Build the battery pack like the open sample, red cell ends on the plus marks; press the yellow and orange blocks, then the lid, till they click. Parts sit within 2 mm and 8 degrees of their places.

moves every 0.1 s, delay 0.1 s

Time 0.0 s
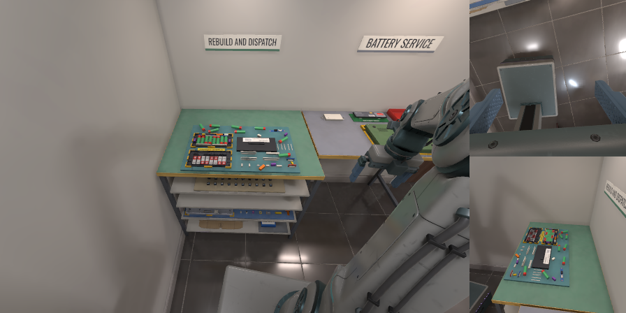C546 R606624343500600501598500482110e559526280

hold
B501500503
B502500511
B505500524
B508500538
R499500501 B511500550
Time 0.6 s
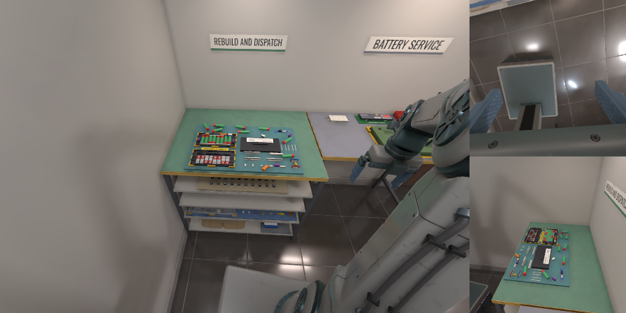C546 R606624343500600501598500482110e559526280

B512501560
B514501568
R499500500 B516501575
B517501579
B518501584
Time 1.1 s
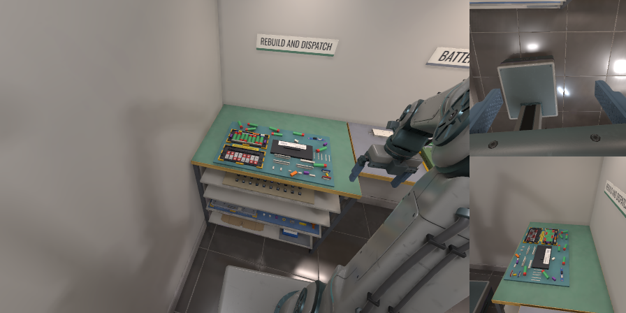C546 R606624343500600501598500482110e558526279

B518502586
B518502586
B517502583
B517501578
B516501572
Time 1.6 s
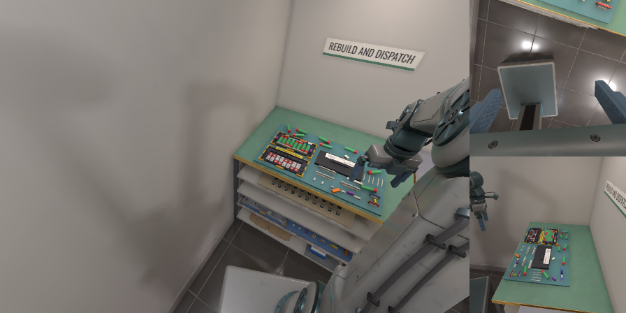C546 R606624343500600500598500482110e559526280

B514501565
B512501556
B509501545
B507501533
B505501521
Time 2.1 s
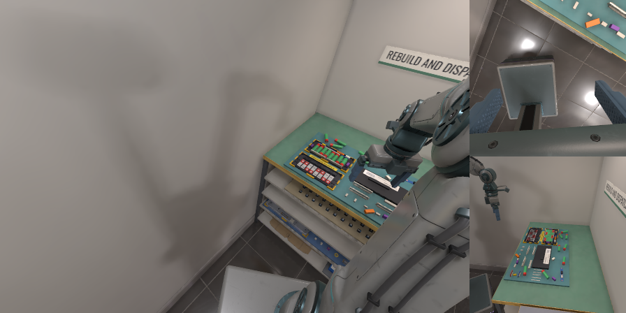C546 R606624343500600500598500482110e559526279

R501500499
B506500494
B516500478
R501500500 B529499462
R502501502 B541498447
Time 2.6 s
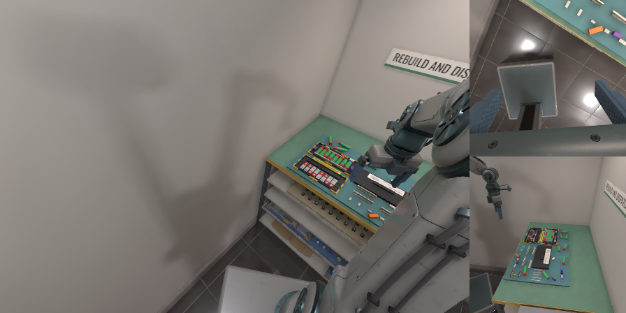C546 R606624343500600501598500482110e559526280

B551497434
B558496427
B562496421
R501500500 B565495418
B565495418
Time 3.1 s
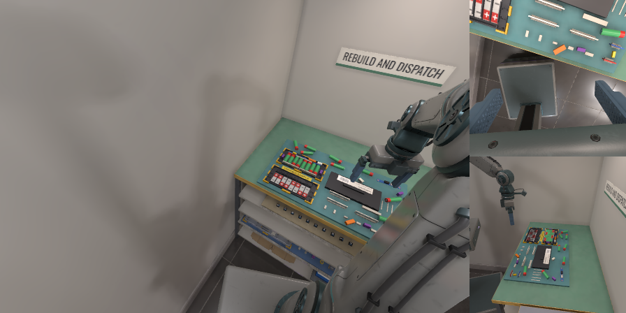C546 R607624342500600501598500482110e559526280

B562495422
B556496431
B548497441
B538497453
R499500500 B526498467
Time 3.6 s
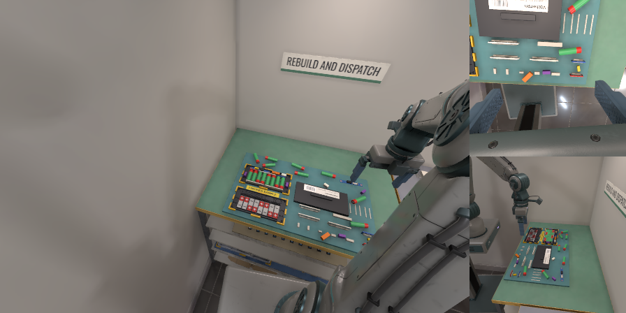C546 R607624342500600500598500482110e559526279

B514499484
R498499499
R498499499
hold
hold
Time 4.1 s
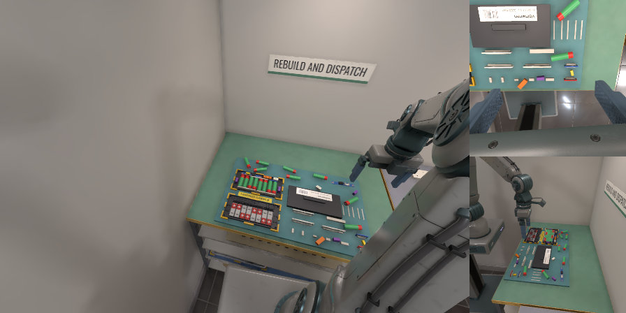C546 R606624343500600501598500482110e559526280

hold
hold
B500500500
R500504500e500504500
R500509500e500509500
R500516500e500516500
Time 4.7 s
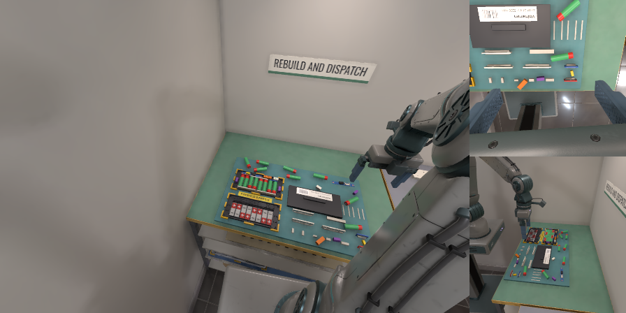C546 R606624343500600501598500482110e559525280

R500521500e500520500
R500527500e501523502
R500526500e501523502
R500525500e501523501
R500523500e500522500
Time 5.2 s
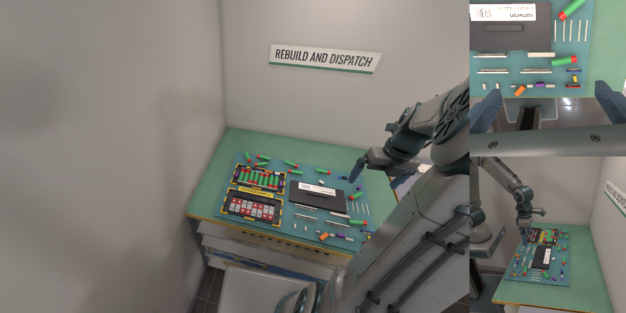C546 R606626343500600500598500482110e559526280

R500521500e500522500
R500520500e500522500
R500521500e500522500
R500521500e500522500
R500521500e500522500
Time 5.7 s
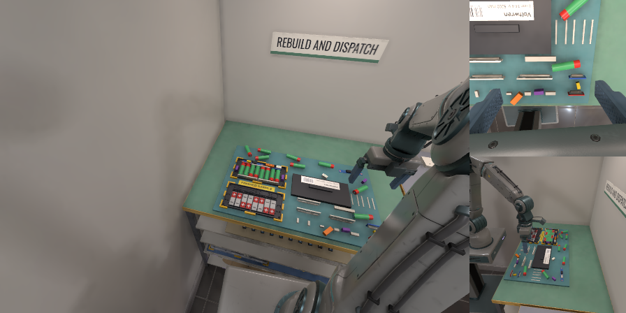C546 R606626343500600500598500482110e559526280

R500522500e500522500
R500522500e500522500
R500522500e500522500
R500521500e500522500
R500521500e500522500
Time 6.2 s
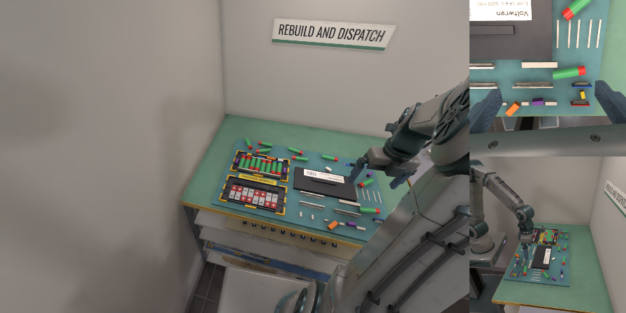C546 R606626343500600501598500482110e559526280

R500520500e500522499
R500516500e499522498
R500510500e499515498
hold
hold
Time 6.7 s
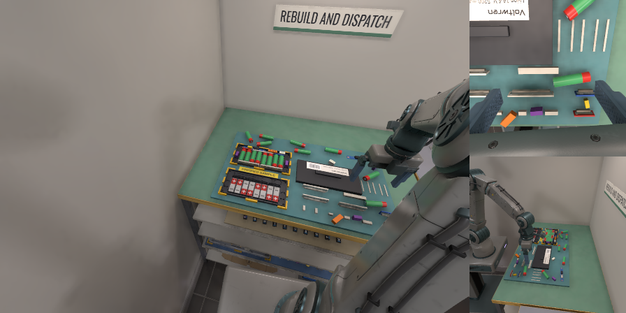C546 R606624343500600501598500482110e559526279

hold
hold
hold
R504500497500499500500
R508502494500498500465
R514511489500496500500
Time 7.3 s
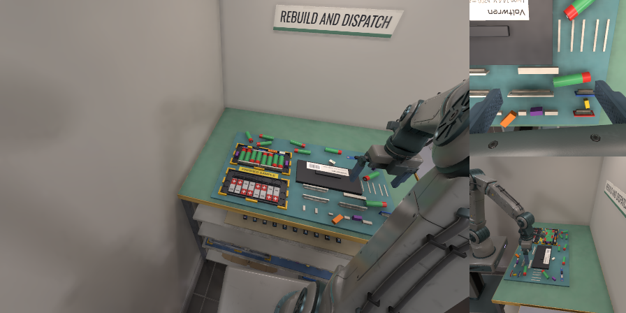C546 R608624342500600501599500483102e559526279

R518521486500494500500
R519528486499494500500
R515529488499495500500
R508524493500497500500
R503516497
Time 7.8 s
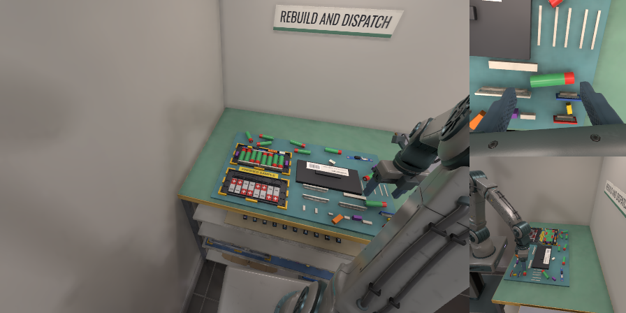C546 R615635336500600500600500491075e565528283

R501507499
hold
R500500500
hold
hold
R500505500
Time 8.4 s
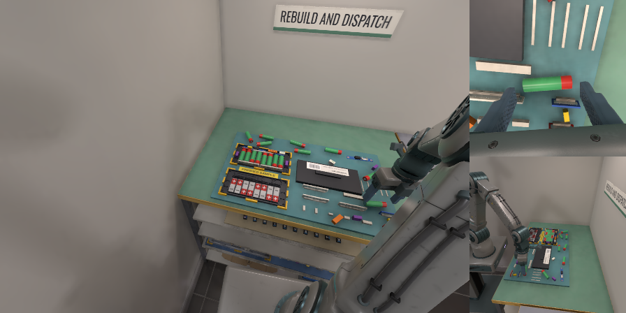C546 R615638336500600500600500492075e565529284

R500509500
R500512500
R500510500
R500507500
R500504500
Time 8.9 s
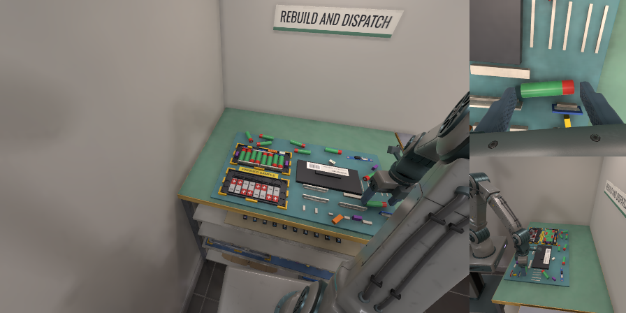C546 R615642336500600500600500492075e567530286

R500502500
hold
hold
R500500500500500500480
hold
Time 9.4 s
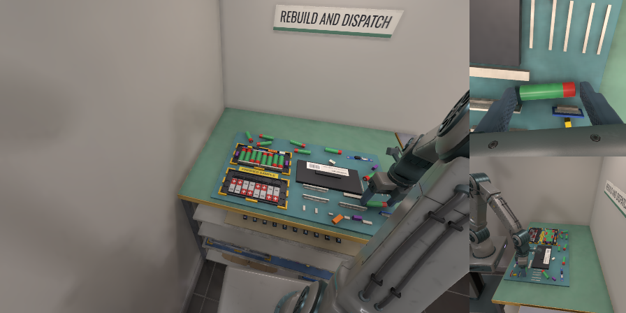C546 R615643336500600500600500492064e567530286

hold
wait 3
R500497500
R500493500
R500488500
R498485500500502500500
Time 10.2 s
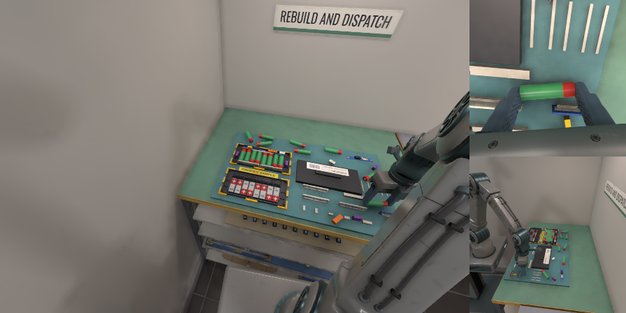C546 R615641336500600500600500492064e566529285

R487482502500508499500
R473482504500516499500
R454485507499526498500
R442489508499534498500
R435492509499538498500
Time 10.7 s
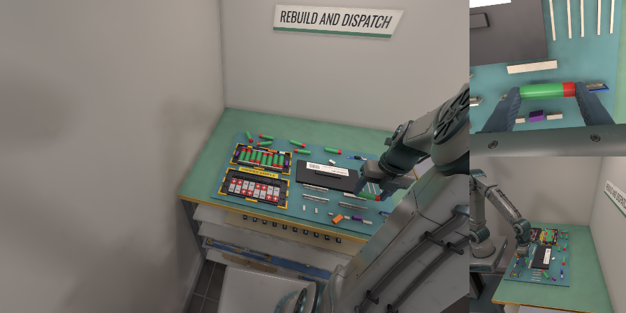C546 R599633338502600499591497459064e556525278

R434495509499540499500
R434498509499540499500
R434499509499540499500
R433500509499540499500
R433502510499540500500
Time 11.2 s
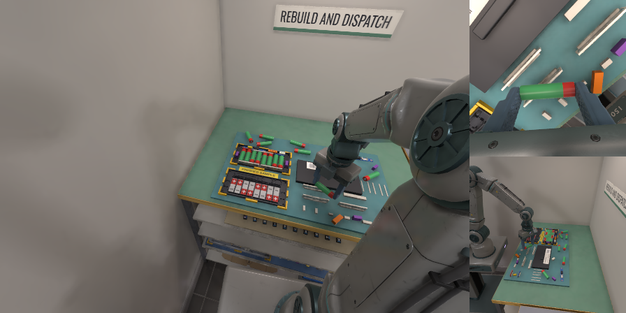C546 R565632342503600495545494411064e548524274

R434504510499540500500
R436505509499539500500
R443506508499535500500
R453507506499529501500
R469507505499520501500
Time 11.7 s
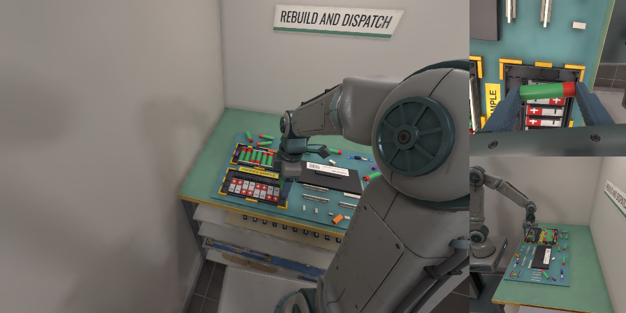C546 R535635346500600492485492402064e543525280

R482507503500512501500
R492505502500505500500
hold
hold
hold
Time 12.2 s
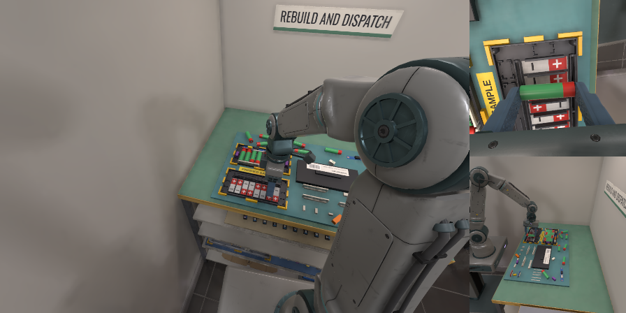C546 R530636347498600492474491404064e542526282

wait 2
R500502499
R500504498500500501500
R499505498
R500505499
R500505500
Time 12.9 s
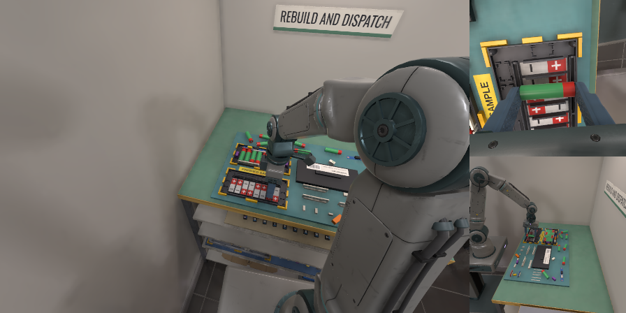C546 R530638347497600492474491404064e542526283

R500505500
R500504500
R500504500
R500503501
R501502502501500500500
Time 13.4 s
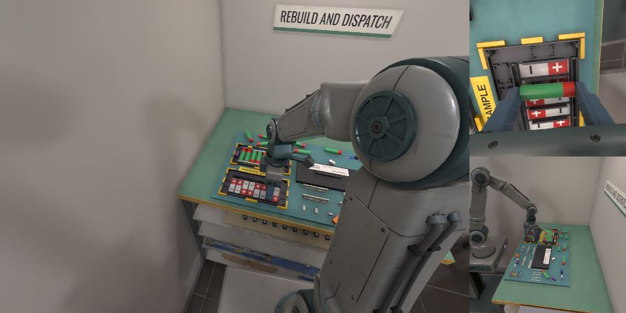C546 R530641347497600492474491404064e542526284

R500502501505500499500
R500503499508500498500
R500503499507500498500
R500504499
R500505500
